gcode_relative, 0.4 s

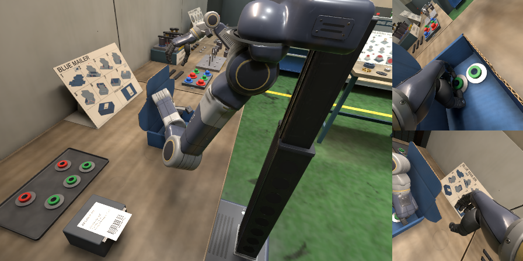R 430 -250 1120, 16 10 -98, 85 49 19, 42, tips 15 18 124, 21 75 125, 4 76 126, -12 76 122, -28 78 109. L 370 -110 856, 0 0 -100, 0 100 0, 22, tips 16 -21 106, 17 -70 107, 6 -45 63, -10 -43 56, -22 -42 51. Base. Camera 69 676 1481, 20 -77 -61, -95 -30 8

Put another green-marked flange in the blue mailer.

T2 G91 G1 X0.0 Y0.0 Z0.0 A0.0 B0.0 C0.0 S31.2
T2 M100 (thumb) 0.2 2.6 -0.1
T2 M100 (index) -0.8 -4.6 0.2
T2 M100 (middle) 0.0 1.2 8.5
T2 M100 (ring) 0.2 1.8 7.4
T2 M100 (little) 0.1 2.3 7.1
